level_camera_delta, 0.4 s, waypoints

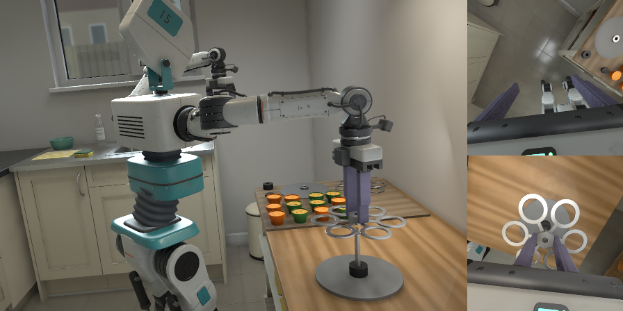R 252 352 861, 0 100 0, 25 0 -97, 38. L -65 207 1720, 0 100 0, 68 0 -73, 128. Base. Camera 1373, -2 22 98, 100 8 0

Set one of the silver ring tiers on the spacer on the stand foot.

R500537501500500500494 L500500500 B500500500
